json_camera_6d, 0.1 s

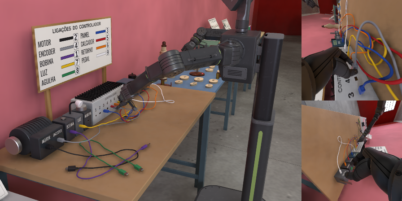R 221 -289 2148, -57 70 43, -29 31 -90, 14, tips 12 21 104, 13 58 105, 6 36 62, -8 34 55, -18 33 50. L -170 35 1690, -66 56 50, -39 32 -87, 4, tips 13 -28 105, 13 -50 105, 6 -38 52, -9 -36 47, -18 -35 43. Base. Camera 652, 2 -94 -33
{"right": {"position": [0.221, -0.289, 2.148], "rotation": [0.766, 0.642, -0.029, -0.294, 0.310, -0.904], "gripper": 0.014, "thumb": [0.012, 0.021, 0.104], "index": [0.013, 0.058, 0.105], "middle": [0.006, 0.036, 0.062], "ring": [-0.008, 0.034, 0.055], "little": [-0.018, 0.033, 0.050]}, "left": {"position": [-0.170, 0.035, 1.690], "rotation": [0.643, 0.766, -0.003, -0.385, 0.320, -0.866], "gripper": 0.004, "thumb": [0.013, -0.028, 0.105], "index": [0.013, -0.050, 0.105], "middle": [0.006, -0.038, 0.052], "ring": [-0.009, -0.036, 0.047], "little": [-0.018, -0.035, 0.043]}, "base": [0.000, 0.000, 0.000]}

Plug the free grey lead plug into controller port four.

{"right": {"position": [0.221, -0.289, 2.148], "rotation": [0.766, 0.642, -0.029, -0.294, 0.310, -0.904], "gripper": 0.014, "thumb": [0.013, 0.021, 0.104], "index": [0.012, 0.057, 0.105], "middle": [0.006, 0.036, 0.062], "ring": [-0.008, 0.033, 0.055], "little": [-0.018, 0.033, 0.049]}, "left": {"position": [-0.170, 0.035, 1.690], "rotation": [0.642, 0.767, -0.002, -0.384, 0.319, -0.866], "gripper": 0.000, "thumb": [0.015, -0.042, 0.100], "index": [0.015, -0.036, 0.100], "middle": [0.006, -0.038, 0.052], "ring": [-0.009, -0.036, 0.047], "little": [-0.018, -0.035, 0.043]}, "base": [0.000, 0.000, 0.000]}
